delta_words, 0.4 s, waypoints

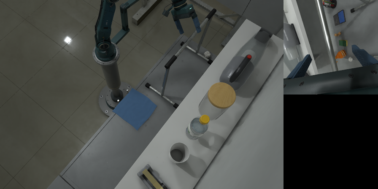R 237 1021 731, 42 68 -60, -54 72 44, 110. Camera 2313, 0 93 36, 100 0 0

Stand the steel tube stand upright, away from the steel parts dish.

R right 13 down 22 near 19 tipaway 0 close 40
